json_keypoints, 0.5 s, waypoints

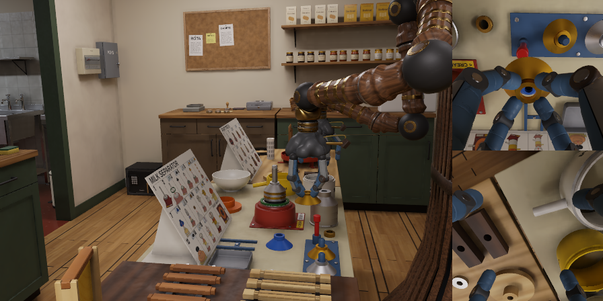R 400 -349 920, -1 0 -100, 93 36 -1, 148, tips 0 -84 179, 84 0 179, 0 84 179, -83 0 179. L 428 318 963, 0 0 -100, -72 69 0, 30, tips 0 26 178, 25 1 178, 1 -24 179, -25 0 179. Base. Camera 382 1612 1337, 22 -96 -19, -98 -22 -3
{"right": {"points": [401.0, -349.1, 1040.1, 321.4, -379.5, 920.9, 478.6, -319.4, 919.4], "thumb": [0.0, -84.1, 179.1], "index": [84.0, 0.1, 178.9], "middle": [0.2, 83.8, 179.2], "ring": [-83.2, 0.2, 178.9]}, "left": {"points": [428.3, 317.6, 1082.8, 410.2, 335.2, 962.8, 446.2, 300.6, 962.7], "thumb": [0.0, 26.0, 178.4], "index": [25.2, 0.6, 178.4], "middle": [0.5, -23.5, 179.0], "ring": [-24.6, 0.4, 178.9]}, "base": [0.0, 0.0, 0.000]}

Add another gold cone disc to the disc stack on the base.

{"right": {"points": [400.5, -349.3, 1040.2, 320.7, -379.5, 920.9, 478.5, -319.2, 919.6], "thumb": [0.0, -84.4, 179.1], "index": [84.1, 0.1, 178.8], "middle": [0.2, 84.2, 179.2], "ring": [-83.6, 0.3, 178.9]}, "left": {"points": [485.3, 218.6, 1126.8, 472.6, 230.2, 1006.8, 498.1, 205.8, 1006.9], "thumb": [0.0, 22.5, 177.1], "index": [21.1, 0.9, 176.5], "middle": [-0.5, -16.5, 175.0], "ring": [-18.8, 0.8, 176.6]}, "base": [0.1, 0.1, 0.001]}
